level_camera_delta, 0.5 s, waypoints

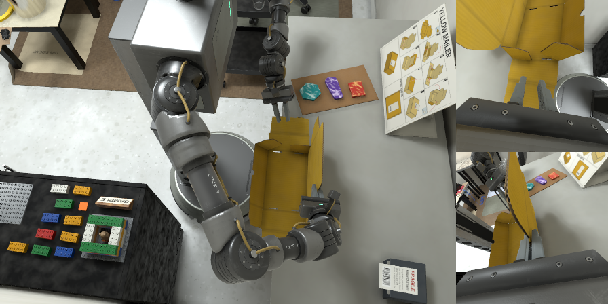R 200 1101 356, 7 57 82, 99 6 -12, 3. L 123 1210 674, 20 74 -64, -92 36 13, 25. Base. Camera 2101, -7 91 41, 100 7 0

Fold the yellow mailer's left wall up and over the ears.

R498507501499500503497 L440530600489492519518 B500500500
